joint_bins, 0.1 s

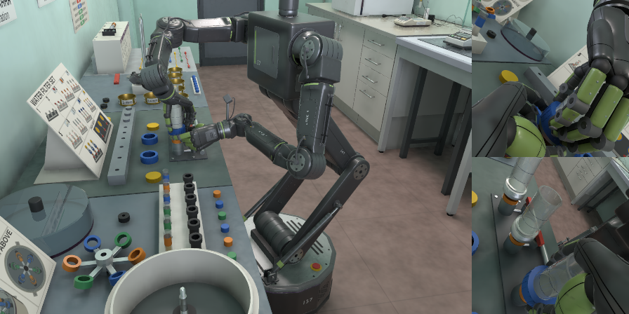R joints 93 4 -107 72 118 -106 -146, 411 -37 890, 1 -1 -100, -83 -55 0, 50, tips 15 15 124, 21 81 125, 3 79 125, -12 73 121, -28 75 109. L joints 18 24 -76 117 -52 -68 160, 407 -36 859, 62 -76 -22, -77 -63 0, 29, tips 14 -18 125, 15 -78 125, 6 -45 62, -10 -43 56, -22 -42 51. Torso joints 390. Base. Camera 747 1131 1409, -38 -80 -47, -90 43 1

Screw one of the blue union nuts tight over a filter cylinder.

126 135 129 125 139 137 153 95 128 128 128 128 128 128 128 128 128 128 128 128 128 128 128 128 128 128 127 127 129 129 36 128 128 128 128 128 128 128 128 128 128 128 128 128 128 128 130 128 128 128
